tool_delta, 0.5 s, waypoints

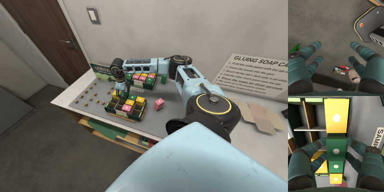R -137 506 436, 0 100 1, 30 0 95, 34, tips 19 -24 130, 19 26 131, -19 25 131, -19 -25 131. L -522 374 -114, 1 100 0, 100 -1 10, 58, tips 18 37 131, 19 -37 131, -19 -37 131, -19 37 131. Base. Head -46 50. Camera 613, 0 77 64, 100 0 0

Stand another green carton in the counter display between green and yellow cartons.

R499500513500500500485t500509497i500483495m500484495r500516495 L500500500500500500501t500500500i500500500m500499500r500500500 B500500500 E500500
